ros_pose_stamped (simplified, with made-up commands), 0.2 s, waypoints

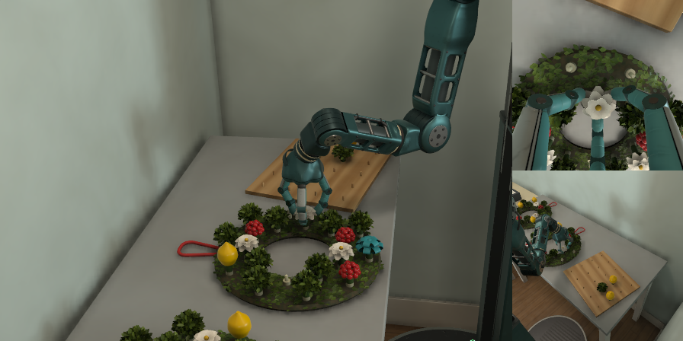R 409 127 909, 0 0 -100, -84 54 0, 44, tips 0 -29 152, 27 16 151, -26 15 151. Base. Camera 331 1445 1695, 12 -88 -45, -99 -10 -7
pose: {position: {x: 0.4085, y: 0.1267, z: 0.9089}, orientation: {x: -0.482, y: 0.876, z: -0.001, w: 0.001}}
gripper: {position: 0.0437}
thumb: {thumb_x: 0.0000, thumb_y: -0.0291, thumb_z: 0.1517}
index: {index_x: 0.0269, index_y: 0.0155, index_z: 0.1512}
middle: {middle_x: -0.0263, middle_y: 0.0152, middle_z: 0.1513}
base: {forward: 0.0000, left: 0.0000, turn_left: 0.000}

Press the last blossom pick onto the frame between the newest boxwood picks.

pose: {position: {x: 0.4085, y: 0.1267, z: 0.9088}, orientation: {x: -0.482, y: 0.876, z: -0.001, w: 0.001}}
gripper: {position: 0.0313}
thumb: {thumb_x: 0.0000, thumb_y: -0.0302, thumb_z: 0.1517}
index: {index_x: 0.0280, index_y: 0.0156, index_z: 0.1513}
middle: {middle_x: -0.0274, middle_y: 0.0152, middle_z: 0.1513}
base: {forward: -0.0001, left: 0.0000, turn_left: 0.000}
